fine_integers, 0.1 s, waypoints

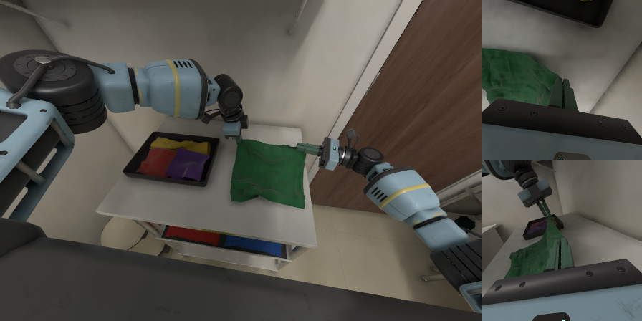R 620 -142 104, 24 97 -6, 97 -24 0, 2. L 626 84 107, 21 -12 -97, 98 1 21, 2. Base. Head 8 50. Camera 177 11 517, 64 9 -76, 15 -99 0
61966,-14155,10427,-14396,-11225,-13531,176,62606,8389,10654,20576,20448,910,166,0,0,0,1460,8665

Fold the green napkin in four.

63859,-14166,10137,-14645,-11151,-13690,39,64401,8350,10347,20479,20309,1210,96,13,57,-6,1461,8665
